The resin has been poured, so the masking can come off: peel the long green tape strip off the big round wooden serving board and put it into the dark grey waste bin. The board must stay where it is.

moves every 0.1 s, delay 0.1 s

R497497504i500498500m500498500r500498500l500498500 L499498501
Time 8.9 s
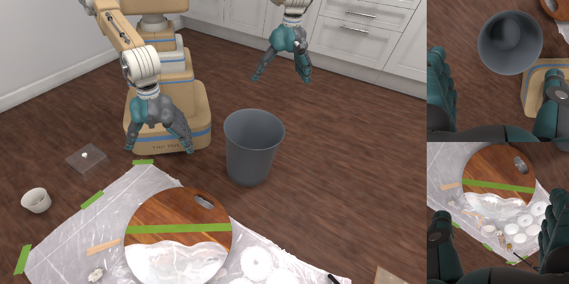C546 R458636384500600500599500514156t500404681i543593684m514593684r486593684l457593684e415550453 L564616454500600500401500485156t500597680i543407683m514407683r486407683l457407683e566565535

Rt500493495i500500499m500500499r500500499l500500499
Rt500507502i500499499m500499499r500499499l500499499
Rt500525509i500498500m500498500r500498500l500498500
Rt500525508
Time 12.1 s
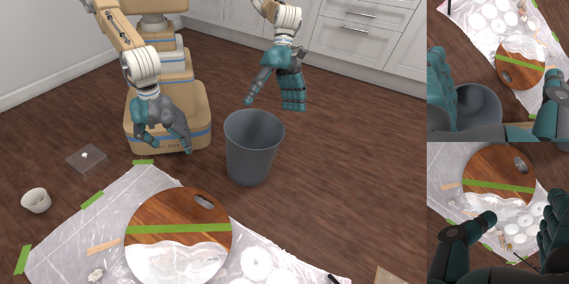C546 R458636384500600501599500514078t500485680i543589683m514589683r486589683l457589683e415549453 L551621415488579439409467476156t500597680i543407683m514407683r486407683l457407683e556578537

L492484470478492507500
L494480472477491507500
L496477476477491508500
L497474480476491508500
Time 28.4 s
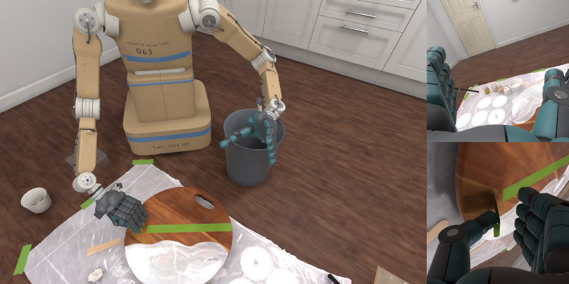C546 R412749369564570467574433502028t500486680i543541689m514541689r486541689l457541689e362663463 L531656397447495415419533548156t500597680i543407683m514407683r486407683l457407683e563642534

Ri500485497m500485497r500485497l500485497
hold
Ri500487497m500487497r500487497l500487497
Ri500489498m500489498r500489498l500489498
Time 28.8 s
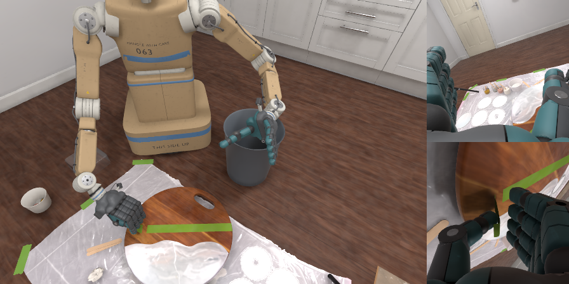C546 R412749369564570467574433502015t500486680i543527686m514527686r486527686l457527686e362663463 L531656397447495415419533548156t500597680i543407683m514407683r486407683l457407683e563642534

Ri500490498m500490498r500490498l500490498
Ri500493499m500493499r500493499l500493499
hold
hold
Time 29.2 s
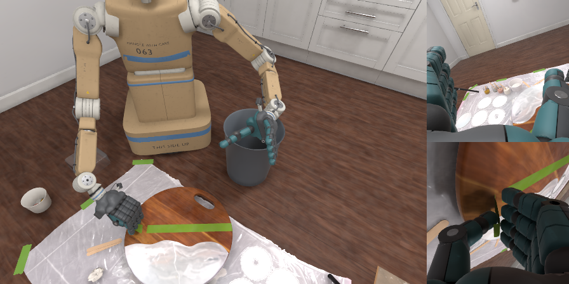C546 R412749369564570467574433502003t500486680i543515684m514515684r486515684l457515684e362663463 L531656397447495415419533548156t500597680i543407683m514407683r486407683l457407683e563642534

hold
R500496501
R500494501500500499500
R500491500
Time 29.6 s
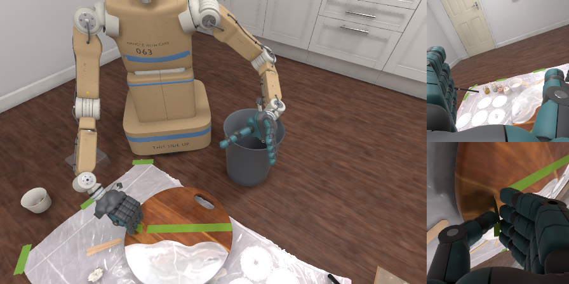C546 R412749369564570467574433502001t500486680i543513684m514513684r486513684l457513684e362663463 L531656397447495415419533548156t500597680i543407683m514407683r486407683l457407683e563642534

R502489500500500499500
R505486500500500498500
R507483500
R509480500499500498500
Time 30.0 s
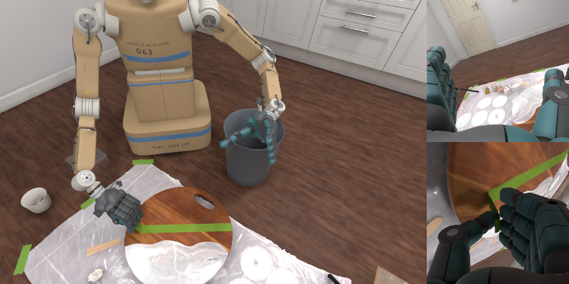C546 R414744369565569467573432501001t500486680i543513684m514513684r486513684l457513684e360664465 L531656397447495415419533548156t500597680i543407683m514407683r486407683l457407683e563642534

R511479500499500497500t500499501
R515476500500500496500
R519474500500500496500t500499501i500499499m500499499r500499499l500499499
R522473501500500496500
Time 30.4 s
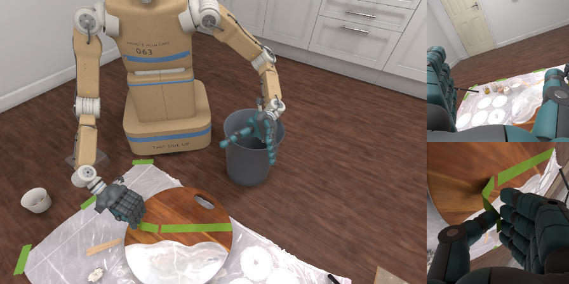C546 R419735369568566467570429501003t500485681i543514684m514514684r486514684l457514684e360665468 L531656397447495415419533548156t500597680i543407683m514407683r486407683l457407683e563642534

R525473501500500496500t500501500i500498498m500498498r500498498l500498498
R527473501500500496500t500502500i500498499r500498499
R528472501500500495500t500503499i500500501m500500501r500500501l500500501
R530472501500500495500i500501502m500501502r500501502l500501502
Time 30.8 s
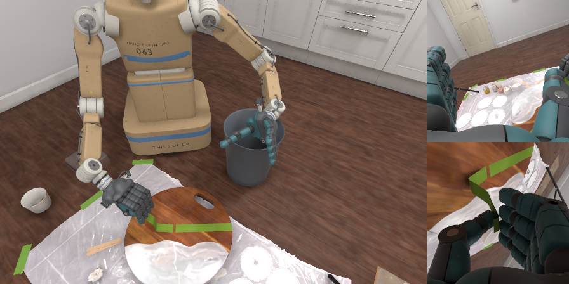C546 R430724369571562467566425501001t500485681i543512682m514512682r486512682l457512682e363667470 L531656396447495415419533548156t500597680i543407683m514407683r486407683l457407683e563642534

R531472501500500496500t500503498i500502502m500502502r500502502l500502502
R532471501500500496500i500502502m500502502r500502502l500502502
R532471500500500495500t500502498i500501501m500501501r500501501l500501501
R533470500499500495500i500500499m500500499r500500499l500500499
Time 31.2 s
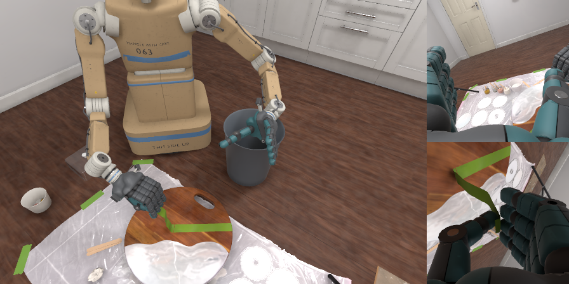C546 R444712369575558467561421501002t500487680i543515685m514515685r486515685l457515685e369668470 L531656396447495415419533548156t500597680i543407683m514407683r486407683l457407683e563642534

R533470501499500495500t500499500i500499499m500499499r500499499l500499499
R533470501500500496500t500496502i500499499m500499499r500499499l500499499
R534470501500500496500t500494502
R534470500500500495500t500493503
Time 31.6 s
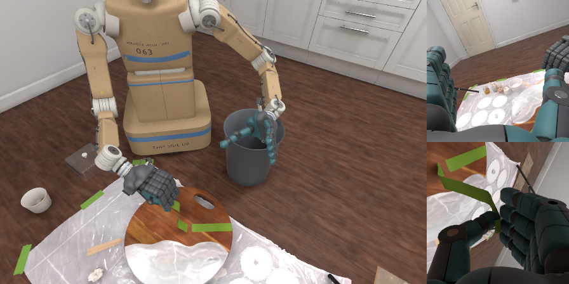C546 R461697369578552466556417501002t500486680i543514684m514514684r486514684l457514684e380667469 L531656397447495415419533548156t500597680i543407683m514407683r486407683l457407683e563642534

R534471501500500495500t500494503
R534470501500500495500t500497503
R534470501500500495500t500501501
R533470500500500496500t500506499
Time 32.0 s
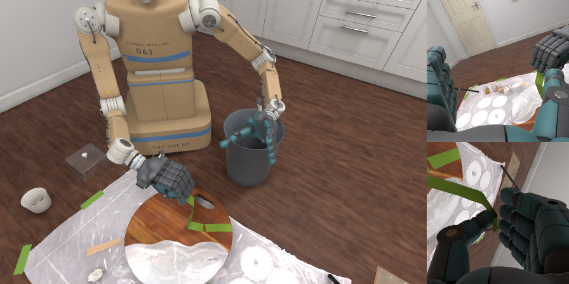C546 R475687369582547467550414501007t500481683i543514684m514514684r486514684l457514684e388666468 L531656397447495415419533548156t500597680i543407683m514407683r486407683l457407683e563642534

R533470500500500495500t500510496
R533469501500500495500t500512494
R533470501500500495500t500510494
R533468500499499495500t500506494
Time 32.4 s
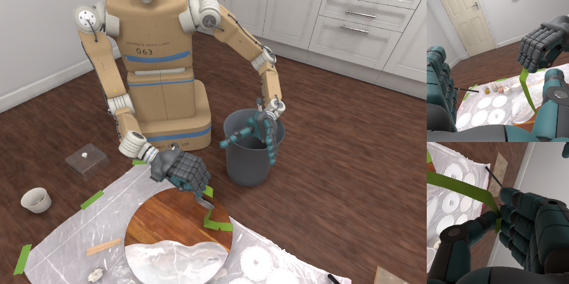C546 R490674369585542467544410500000t500490679i543514684m514514684r486514684l457514684e398663465 L531656396447495415419533548156t500597680i543407683m514407683r486407683l457407683e563642534

R531468500500499495500t500501497i500499499m500499499r500499499l500499499
R528466500500499495500t500495500i500498499m500498499r500498499l500498499
R525464500500499495500t500490504i500497498m500497498r500497498l500497498
R521462498500499497500t500486507
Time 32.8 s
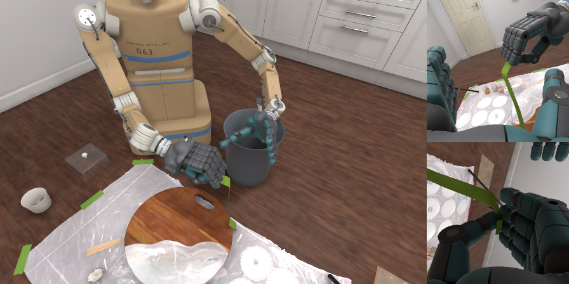C546 R504660369588536468538407501000t500489677i543513683m514513683r486513683l457513683e407658462 L531656396447495415419533548156t500597680i543407683m514407683r486407683l457407683e563642534

R518461497500499499500t500489506i500499500m500499500r500499500l500499500
R514458495499498501500t500493505i500501501m500501501r500501501l500501501
R509457494499498503500t500499503
R503456494500500506500t500506501
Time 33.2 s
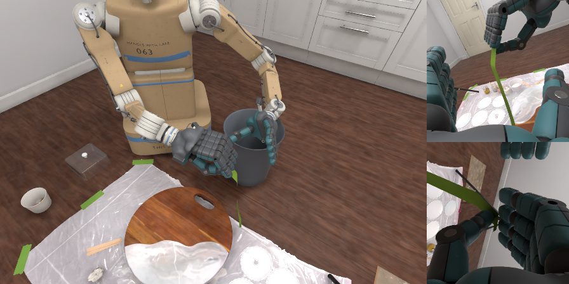C546 R512641367588536470539408502009t500478684i543513683m514513683r486513683l457513683e413648452 L531656396447495415419533548156t500597680i543407683m514407683r486407683l457407683e563642534

R499455493500501508500t500514496
R493454491499502511500t500518492i500501500m500501500r500501500l500501500
R488454490500504513500t500514493
R483453490500507514500t500507494
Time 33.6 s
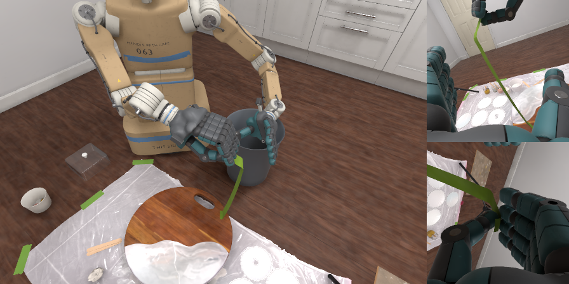C546 R510625363582548468551414502000t500490680i543513683m514513683r486513683l457513683e416639444 L531656396447495415419533548156t500597680i543407683m514407683r486407683l457407683e563642534

R479453490500509514500t500501495
R477453491501511514500t500495498i500498500m500498500r500498500l500498500
R476454492501511514500t500490501i500497500m500497500r500497500l500497500
R476457494501511512500t500485505i500496500m500496500r500496500l500496500
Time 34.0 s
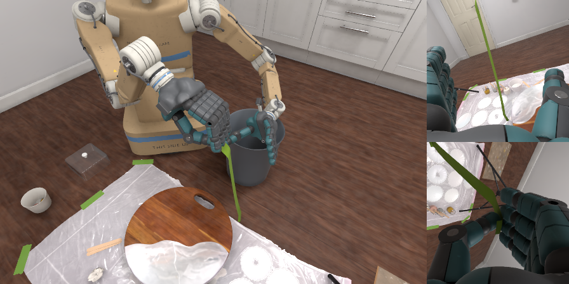C546 R501605359565564458568427492000t500490677i543514684m514514684r486514684l457514684e419622433 L531656396447495415419533548156t500597680i543407683m514407683r486407683l457407683e563642534

R477461497502511510500t500484507i500499500m500499500r500499500l500499500
R480466498502510508500t500491506i500501500m500501500r500501500l500501500
R483470500501508507500t500499504
R486476500501507506500t500509502
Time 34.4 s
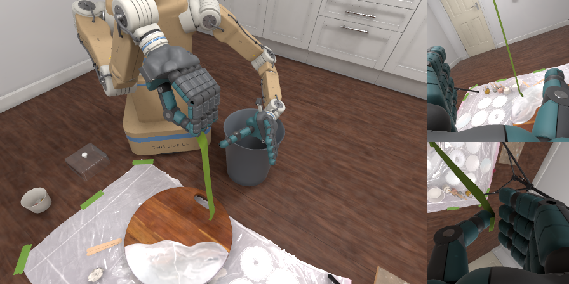C546 R491590357548573452575438479010t500476683i543512684m514512684r486512684l457512684e421604427 L531656397447495415419533548156t500597680i543407683m514407683r486407683l457407683e563642534

R489481501501505504500t500514499i500501500m500501500r500501500l500501500
R492487501500503502500t500519494
R495491501500502501500t500518492
R497495501500501501500t500510494
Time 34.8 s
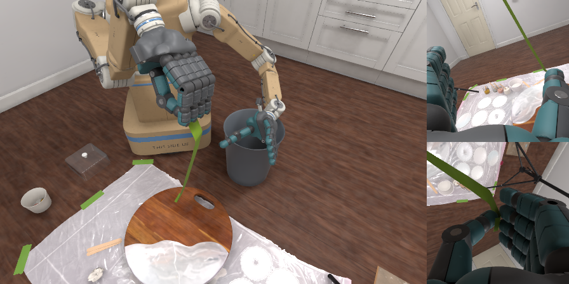C546 R487583356540576449577442474000t500489682i543513684m514513684r486513684l457513684e422596425 L531656396447495415419533548156t500597680i543407683m514407683r486407683l457407683e563642534

Rt500501495
Rt500493498i500497499m500497499r500497499l500498499
Rt500492498i500496498m500496498r500496498l500496498
Rt500489500i500496498m500496498r500496498l500496498
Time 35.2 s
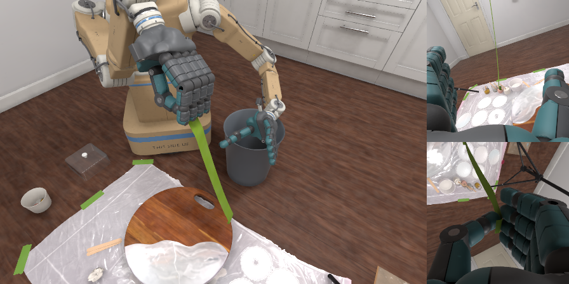C546 R487583356539577449577443473000t500489678i543513684m514513684r486513684l457513684e422595425 L531656396447495415419533548156t500597680i543407683m514407683r486407683l457407683e563642534

Rt500487503i500499500m500499500r500499500l500499500
Rt500488505i500501501m500501501r500501501l500501501
Rt500496505i500502501m500502501r500502501l500502501
Rt500507503
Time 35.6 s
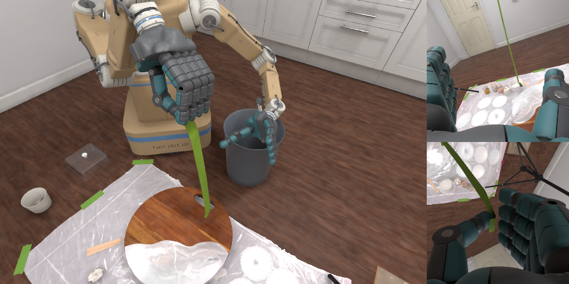C546 R487583356539577449577443473010t500476681i543512683m514512683r486512683l457512683e422595425 L531656397447495415419533548156t500597680i543407683m514407683r486407683l457407683e563642534

Rt500508502
Rt500511500
Rt500515497
Rt500516494
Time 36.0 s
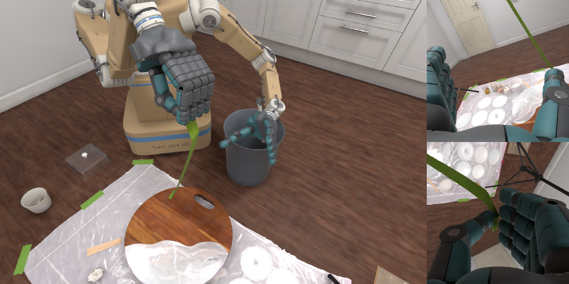C546 R487583356539577449577443473002t500485683i543513683m514513683r486513683l457513683e422595425 L531656397447495415419533548156t500597680i543407683m514407683r486407683l457407683e563642534

Rt500511493
Rt500501496
R498496502t500493497 L500495501
R498490502t500492498i500497499m500497499r500497499l500497499e500492502 L500490501499500500500e495500497
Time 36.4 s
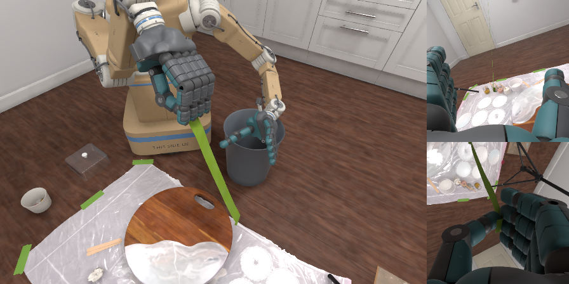C546 R487583357539577449577443473000t500491679i543514684m514514684r486514684l457514684e422595425 L531656396447495415419533548156t500597680i543407683m514407683r486407683l457407683e563642534

R499483502t500490499i500497499m500497499r500497499l500497499e499484504 L499484501e493496497
R499477503499500500500t500488502i500499500m500499500r500499500l500499500e498478506 L499479501e491492497
R498477502t500490504i500501500m500501500r500501500l500501500e498475507 L500476501e492489497
R498472501t500496504e497470506 L500471501e494486497
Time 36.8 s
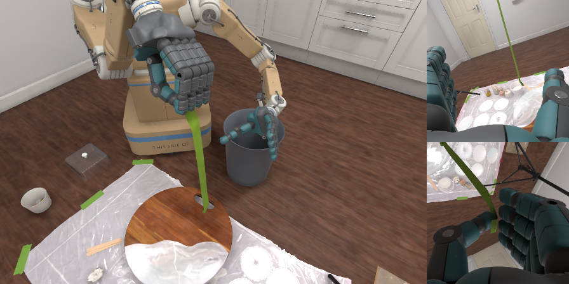C546 R487575357539576449577442474006t500481679i543512683m514512683r486512683l457512683e421589426 L531649396447494415419533548156t500597680i543407683m514407683r486407683l457407683e562639535

R498472501t500507502e497469506 L500471501499500499500e494485497
R499475501t500508502e498472507 L500475501e492487497
R499478501t500508502e498475507 L500478501e491489497
R499479501t500511500e498475507 L500479501e492488496
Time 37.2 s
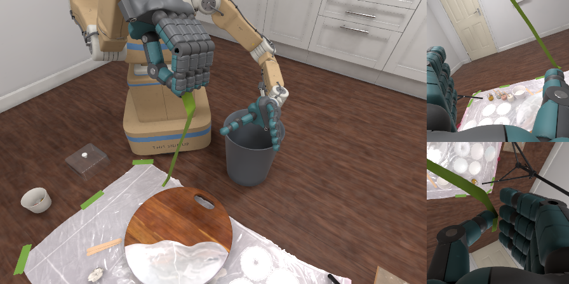C546 R487563357539576449577443473004t500483682i543513683m514513683r486513683l457513683e420572430 L531636396448494415419534548156t500597680i543407683m514407683r486407683l457407683e560629535

R499478501t500512497e498475507 L499477501e492487496
R498479501t500511495e498475507 L499478501e492487496
R499478501t500504495e499475507 L500479501e492487496
R499479501t500495497i500499500m500499500r500499500l500499500e499475507 L500479501e492487496
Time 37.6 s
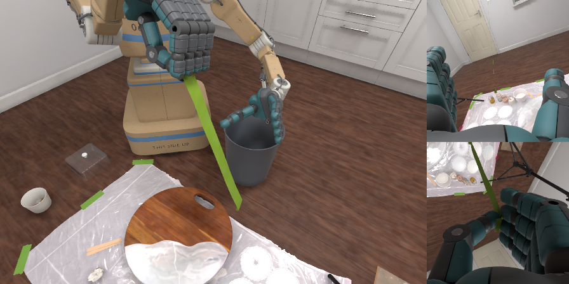C546 R486555357539576449577443473000t500491681i543514684m514514684r486514684l457514684e419564432 L531629396447494415419534548156t500597680i543407683m514407683r486407683l457407683e558624535

R499479502t500492498i500498500m500498500r500498500l500498500e499475507 L499478501e492486496
R498479501t500492498i500497500m500497500r500497500l500497500e499474507 L499478501e492486495
R499479501t500490499i500499500m500499500r500499500l500499500e499474507 L500479501e493485495
R499480501t500491501e499474506 L500480501e493485495
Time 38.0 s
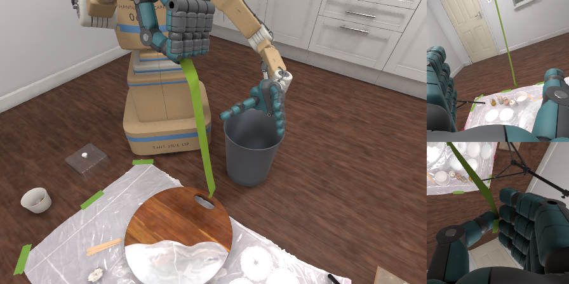C546 R487546357539576449577443473002t500484678i543512684m514512684r486512684l457512684e418553435 L531620396447494415419534548156t500597680i543407683m514407683r486407683l457407683e556617535

R499481501t500494504i500501500m500501500r500501500l500501500e499475506 L499481501501500500500e492486495
R498480501t500504503e499473506 L499479501e493485495
R498480501t500508503e499473506 L499479501e493484495
R498481501t500508502e500472506 L499480501e493484495
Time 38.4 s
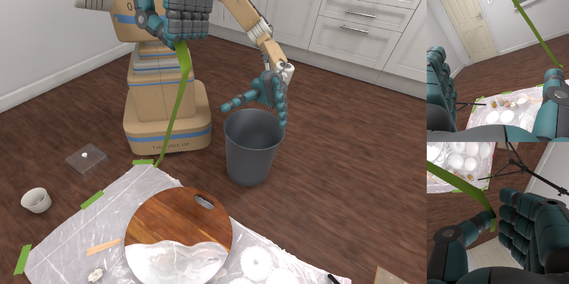C546 R487538357539576449577443473007t500480681i543513684m514513684r486513684l457513684e417542437 L531612397447494415419534548156t500597680i543407683m514407683r486407683l457407683e554609535

R499484501t500509501e500474506 L500483500e492485494
R499488501t500511499e500477506 L500487500e491486494
R499493501t500510497e500485504 L499492501501500500500e493492494
R498498501t500506495 L499497501
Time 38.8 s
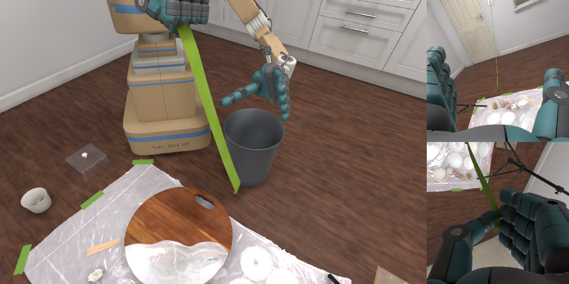C546 R487532357539577449578443473000t500489682i543513684m514513684r486513684l457513684e417532440 L531606396447494415419534548156t500597680i543407683m514407683r486407683l457407683e551602534

R498500501501500500500t500497497
R499497501t500492497
Ri500498499m500498499r500498499l500498499
Rt500491498i500499499m500499499r500499499l500499499
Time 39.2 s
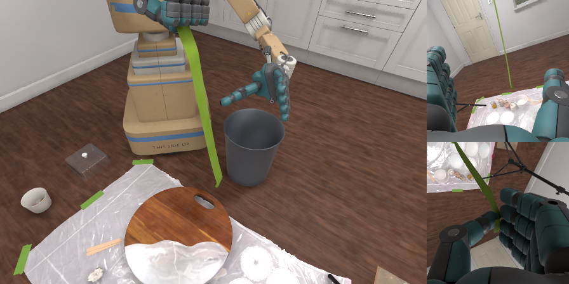C546 R487533356539577450578443473001t500487679i543514684m514514684r486514684l457514684e417531440 L531606396447495415419533548156t500597680i543407683m514407683r486407683l457407683e550601534

Rt500492500
Rt500495502i500501500m500501500r500501500l500501500
Rt500500504
Rt500508503 L499497501
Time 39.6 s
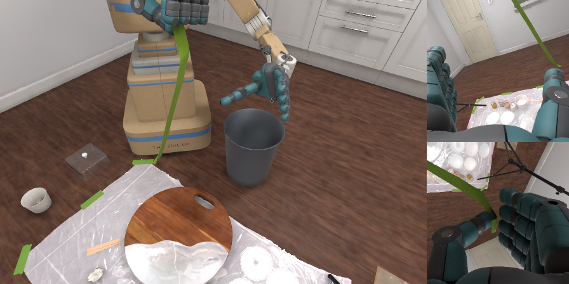C546 R487533356539577450578443473008t500479680i543513683m514513683r486513683l457513683e417531440 L531606396447495415419533548156t500597680i543407683m514407683r486407683l457407683e550601534

hold
Rt500509502
Rt500510500
Rt500509498
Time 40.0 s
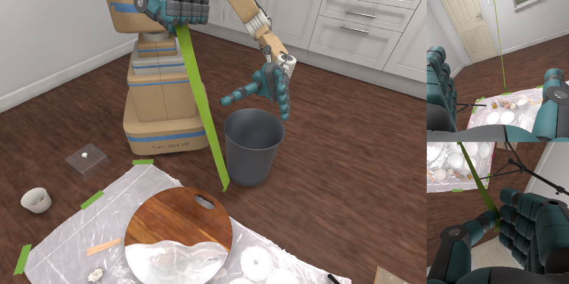C546 R487533356539577450578443473001t500487682i543513683m514513683r486513683l457513683e417531440 L531606396447495415419533548156t500597680i543407683m514407683r486407683l457407683e550601535

Rt500506496i500500501m500500501r500500501l500500501
Rt500497497i500499501m500499501r500499501l500499501 L497500500500499500500
Rt500492498i500498501m500498501r500498501l500498501 L495503498501499501500
Rt500492498i500496500m500496500r500496500l500496500 L490508496501498502500
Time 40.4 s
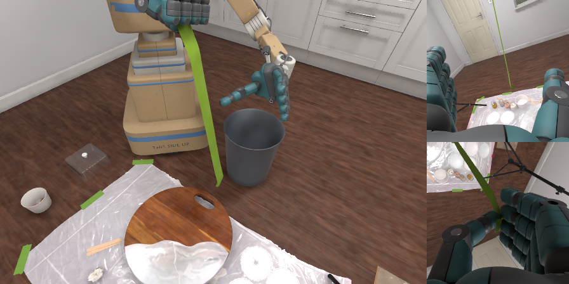C546 R487533356539577450578443473000t500489680i543514684m514514684r486514684l457514684e417531440 L531607396448495415418533548156t500597680i543407683m514407683r486407683l457407683e550602535

Rt500492497i500498499m500498499r500498499l500498499 L486513493502498503500
Rt500493498i500500499m500500499r500500499l500500499 L482519490503497505500
Rt500495500 L478523488504496506500
Rt500500503i500502500m500502500r500502500l500502500 L475527487504495506500
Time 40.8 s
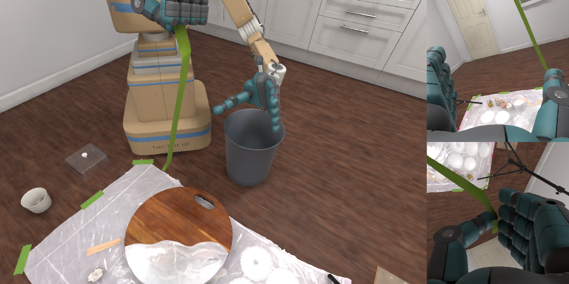C546 R487533356539577450578443473005t500481678i543512683m514512683r486512683l457512683e417531440 L524615392452495412415526545156t500597680i543407683m514407683r486407683l457407683e543607532

Rt500508502 L473529486505495506500
Rt500508502 L473530485505495506500
Rt500508502 L473530485505495506500
Rt500508502 L474529486505495506500
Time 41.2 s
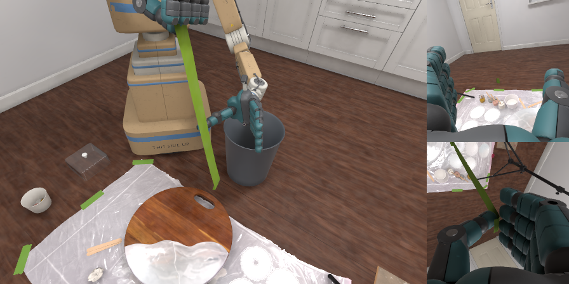C546 R487533356539577450578443473001t500486681i543513684m514513684r486513684l457513684e417531440 L512631384460497408409513539156t500597680i543407683m514407683r486407683l457407683e524616526

Rt500507501 L476527487505496506500
Rt500504499 L479522489504496505500
Rt500500498i500499500m500499500r500499500l500499500 L483518491503497504500
Rt500492497r500498499 L488513494503498503500
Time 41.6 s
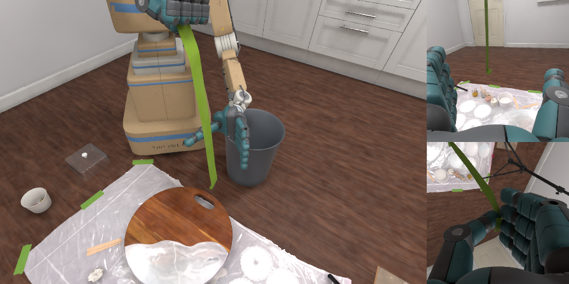C546 R487533356539577450578443473000t500490682i543514684m514514684r486514684l457514684e417531440 L503641379465498406406503534156t500597680i543407683m514407683r486407683l457407683e515618521

Ri500497499m500497499r500497499l500497499 L492507496
Rt500492497 L496502499501499500500
Rt500493498i500499500m500499500r500499500l500499500
Rt500496499i500501500m500501500r500501500l500501500
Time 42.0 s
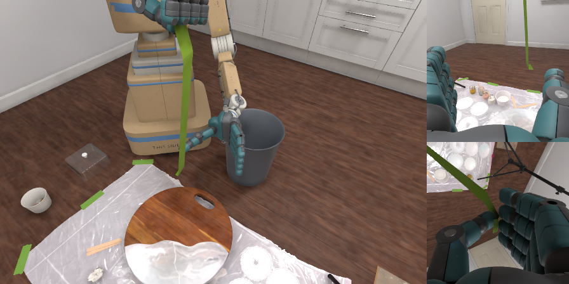C546 R487533356539577450578443473003t500483679i543512683m514512683r486512683l457512683e417531440 L500644378467500405405501533156t500597680i543407683m514407683r486407683l457407683e511618519

Rt500500501 L499498501
Rt500505502
Rt500508502
Rt500508502
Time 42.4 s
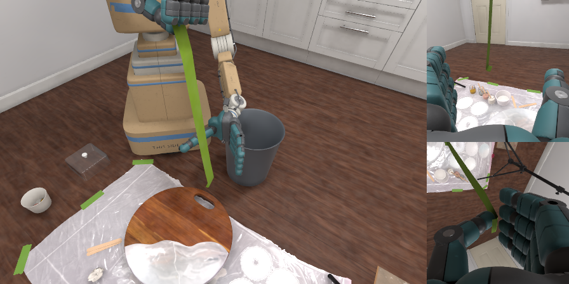C546 R487533356539577450578443473005t500482680i543513683m514513683r486513683l457513683e417531440 L500644378467500405405501533156t500597680i543407683m514407683r486407683l457407683e511619519

Rt500508502
Rt500507501
Rt500505500
Rt500501498
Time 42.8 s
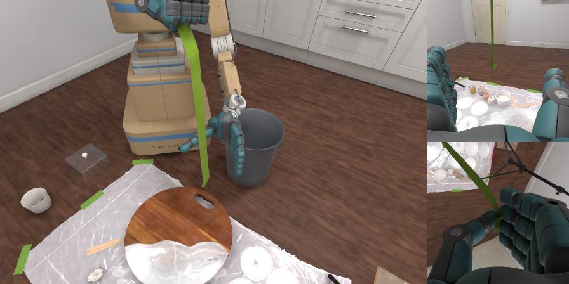C546 R487533356539577450578443473000t500489682i543514683m514514683r486514683l457514683e417531440 L500644378467500405405501533156t500597680i543407683m514407683r486407683l457407683e511619519

Rt500497497i500499501m500499501l500499501 L499497498
Rt500492498r500499501 L497497494
Rt500492497r500498500 L494497487
Rt500492498i500499500m500499500r500499500 L491497482
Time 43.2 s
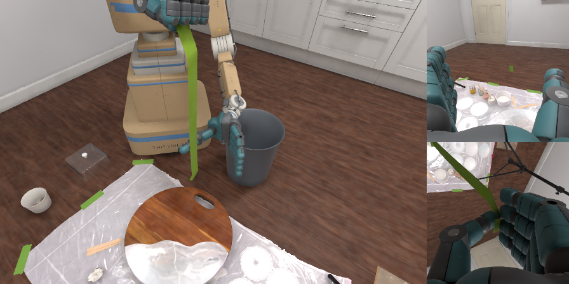C546 R487533356539577450578443473001t500486680i543513684m514513684r486513684l457513684e417531440 L500644376467500405405501533156t500597680i543407683m514407683r486407683l457407683e511618518

Rt500494498i500500499m500500499r500500499l500500499 L489498478
Rt500498500 L489498475
Rt500503503 L489497475
Rt500508503 L490497478501500500500
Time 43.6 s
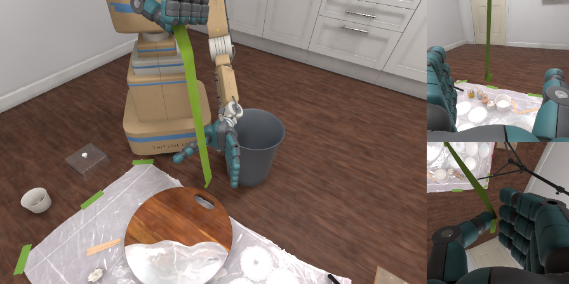C546 R487533356539577450578443473007t500480679i543513683m514513683r486513683l457513683e417531440 L496644365467499406406501533156t500597680i543407683m514407683r486407683l457407683e508615507

L493497485
Rt500508502 L495497490
Rt500509501 L497498496
Rt500506499
